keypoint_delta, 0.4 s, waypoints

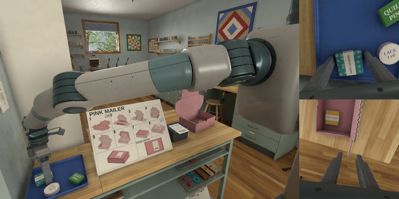R 430 310 1200, 2 100 -2, -59 2 81, 36. L -469 528 547, -2 100 -2, 68 0 -74, 79. Base. Camera 544, 0 30 95, 100 1 0

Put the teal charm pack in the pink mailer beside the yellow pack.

R500500500 L502500501496500503502500497 B500500500
